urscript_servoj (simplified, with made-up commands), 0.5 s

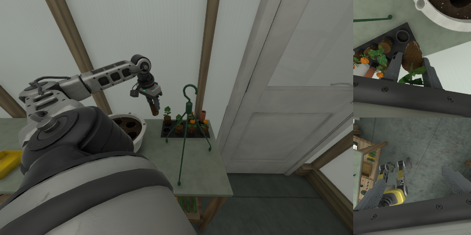R joints -8 138 36 86 139 -109 24, 349 -316 1317, 0 0 -100, 0 -100 0, 110. L joints 108 111 -99 109 -96 89 14, 288 547 1004, 17 5 -98, -27 96 0, 37. Torso joints 440. Base. Head 55 38. Camera 90 71 1325, 45 64 -62, 82 -57 0
right: servoj([-0.1469, 2.4053, 0.6320, 1.4967, 2.4220, -1.9049, 0.4232])
right: rq_move(0)
left: servoj([1.8839, 1.9339, -1.7275, 1.8954, -1.6726, 1.5583, 0.2406])
left: rq_move(170)
set_torso([0.440])
set_base([0.000, 0.000, 0.0000])
set_head([0.9593, 0.6641])

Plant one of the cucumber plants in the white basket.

right: servoj([-0.1463, 2.4032, 0.6312, 1.5004, 2.4210, -1.9024, 0.4243])
left: servoj([1.8030, 2.2609, -1.4684, 1.8858, -1.6784, 1.7188, 0.3020])
left: rq_move(173)
set_torso([0.441])
set_base([0.000, 0.000, -0.0001])
